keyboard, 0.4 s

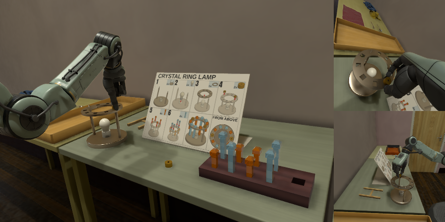R -227 237 919, 0 100 0, -14 0 99, 14, tips 14 32 148, 26 79 149, 9 54 84, -13 50 75. Base. Camera 397, -3 29 96, 100 9 0

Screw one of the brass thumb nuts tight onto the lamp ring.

> x14 thumb -1 12 -1 index 3 -12 -1
